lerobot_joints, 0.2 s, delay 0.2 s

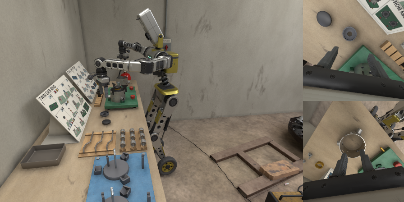R joints 118 83 -100 133 -75 101 4, 290 -310 205, 0 0 -100, -73 69 0, 33. L joints 93 47 -90 77 -88 93 -131, 526 298 150, -1 -1 -100, 32 -95 0, 76. Torso joints 426. Base. Camera 562 1429 571, -29 -87 -40, -95 31 1
{"right_j1.pos": 118.3, "right_j2.pos": 83.5, "right_j3.pos": -99.6, "right_j4.pos": 133.1, "right_j5.pos": -74.8, "right_j6.pos": 101.4, "right_j7.pos": 4.2, "right_grip.pos": 30, "left_j1.pos": 93.5, "left_j2.pos": 46.7, "left_j3.pos": -90.1, "left_j4.pos": 76.6, "left_j5.pos": -87.8, "left_j6.pos": 93.0, "left_j7.pos": -131.2, "left_grip.pos": 69, "t1.pos": 426.5, "forward.pos": 0.0, "left.pos": 0.0, "turn_left.pos": 0.0}

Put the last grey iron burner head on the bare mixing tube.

{"right_j1.pos": 118.3, "right_j2.pos": 83.5, "right_j3.pos": -99.6, "right_j4.pos": 133.1, "right_j5.pos": -74.8, "right_j6.pos": 101.4, "right_j7.pos": 4.2, "right_grip.pos": 30, "left_j1.pos": 86.6, "left_j2.pos": 46.7, "left_j3.pos": -91.7, "left_j4.pos": 71.3, "left_j5.pos": -90.9, "left_j6.pos": 85.4, "left_j7.pos": -134.7, "left_grip.pos": 69, "t1.pos": 426.5, "forward.pos": 0.0, "left.pos": 0.0, "turn_left.pos": 0.0}
